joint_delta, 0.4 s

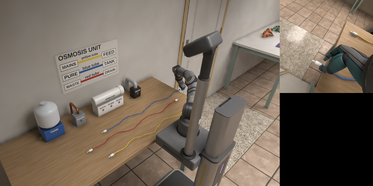R joints 60 74 49 45 114 -80 -7, 459 -438 29, 42 -36 -83, -87 8 -48, 10, tips 13 23 104, 13 55 105, 5 37 62. Torso joints 556. Base. Camera -481 944 1074, 60 -57 -56, -68 -74 2

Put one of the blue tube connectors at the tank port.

R440576489352491488447502t500499500i500502500m500500500 B500500500
